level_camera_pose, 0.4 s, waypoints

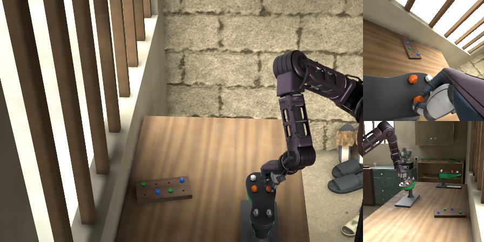R 241 1281 1401, 0 100 0, -66 0 75, 4, tips 16 27 104, 13 50 106, 6 37 53, -8 36 47, -18 35 43. Base. Camera 1451, -1 59 81, 100 3 0
R560820600500600500434500575004t500500500i500500500m500500500r500500500l500500500 B500500500

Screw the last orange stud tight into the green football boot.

R561820600500600500448500585000t501520492i504478490
